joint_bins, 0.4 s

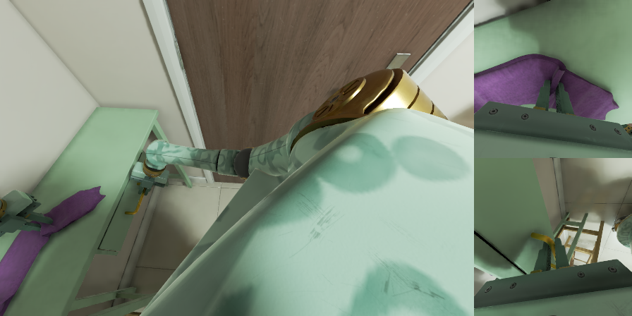R joints 33 9 -31 71 68 -73 90, 538 -40 741, 24 57 -79, -71 -45 -54, 10. L joints 87 14 -106 41 121 -83 54, 625 192 836, 0 -1 -100, 7 -100 1, 13. Torso joints 325. Base. Camera 111 -56 1347, 32 -44 -84, -81 -59 0

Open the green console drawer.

128 128 128 128 128 128 128 0 128 126 129 126 129 127 128 16 128 128 128 128
